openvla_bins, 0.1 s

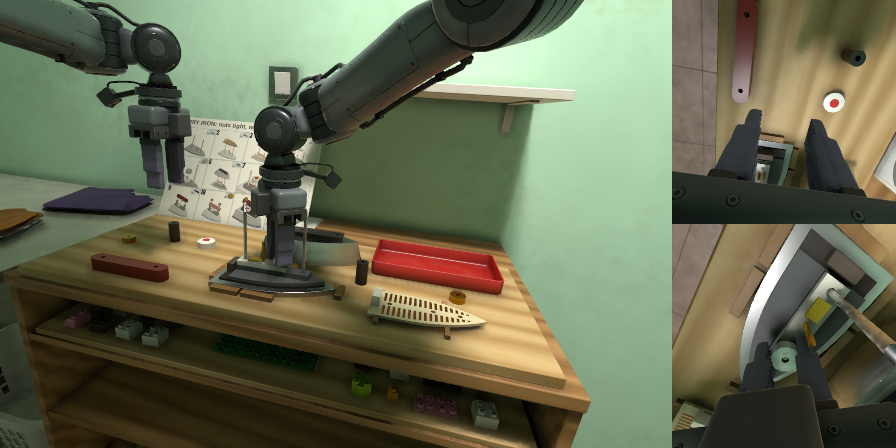R -96 53 604, -7 95 31, -51 -30 80, 24. L -303 -81 628, -7 95 32, 24 -29 93, 42. Base. Camera 321, 7 -95 -31

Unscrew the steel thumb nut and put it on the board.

127 128 128 127 146 134 95 128 128 128 128 128 128 114 128 128 128
